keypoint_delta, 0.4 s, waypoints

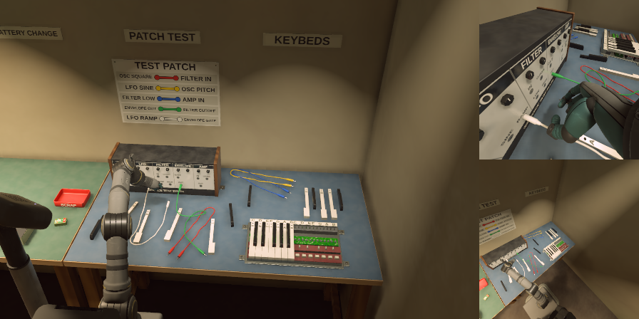R -366 1161 1429, -19 80 57, 95 30 -9, 9, tips 13 24 90, 14 55 92, 6 37 55. Base. Camera 1244, 0 58 81, 100 0 0

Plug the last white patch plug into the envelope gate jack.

R528515434540506507552492508t500499500i500501500m500499506 B500500500
